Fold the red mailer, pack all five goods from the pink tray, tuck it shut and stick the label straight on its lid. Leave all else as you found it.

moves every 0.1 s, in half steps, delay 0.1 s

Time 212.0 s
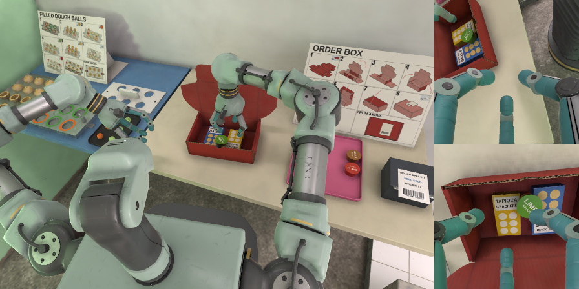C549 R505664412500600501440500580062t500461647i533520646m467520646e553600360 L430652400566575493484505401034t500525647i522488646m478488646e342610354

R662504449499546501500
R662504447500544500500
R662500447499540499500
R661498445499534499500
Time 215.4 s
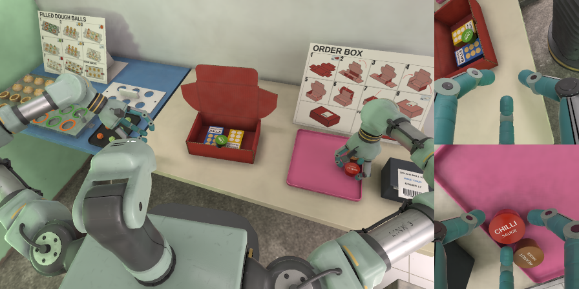C549 R596688382500600500490500600058t500463647i532518647m468518647e605618313 L430652400566575493484505401034t500525647i522488646m478488646e342611354

hold
hold
R499496499t500504500i496498500m504497500
Rt500505500i495497500m505497500
Rt500505500i495497500m505497500
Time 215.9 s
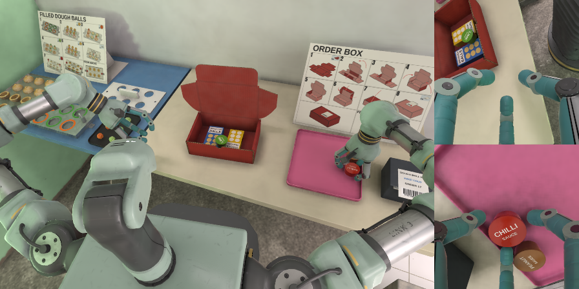C549 R596689382500600500490500600052t500466647i530517647m471517647e605618313 L430652400566575493484505401034t500525647i522488646m478488646e342611354

Rt500505500i495497500m505497500
Rt500505500i495497500m505497500
Rt500505500i495497500m505497500
Rt500501500i498499499m502499499
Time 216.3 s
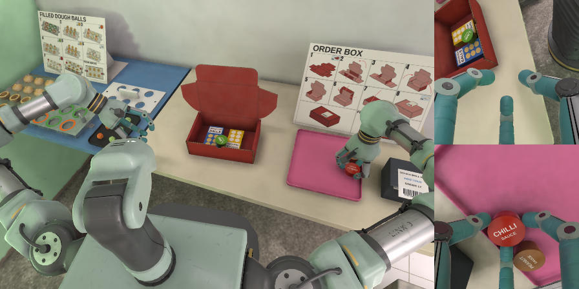C549 R596689382500600500490500600043t500470647i526515648m475514648e605618313 L430652400566575493484505401034t500525647i522488646m478488646e342611354

Rt500505498i492496497m508496497
Rt500509496i487493494m513492494
Rt500513495i483491492m517491492
Rt500512496i484491493m516491493
